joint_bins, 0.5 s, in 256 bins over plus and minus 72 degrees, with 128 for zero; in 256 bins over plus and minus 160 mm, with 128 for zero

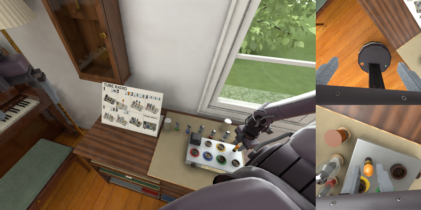R joints -7 106 -57 96 -25 10 -155, 218 -591 117, 0 0 -100, -94 35 0, 29. L joints 149 18 -133 90 -74 55 148, 493 136 549, 0 0 -100, 0 -100 0, 110. Torso joints 865. Base. Head -29 46. Camera 125 -42 798, 61 -33 -72, -48 -88 0

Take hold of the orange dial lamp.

129 128 128 128 127 128 110 24 128 128 128 128 128 128 128 255 128 128 128 128 128 128
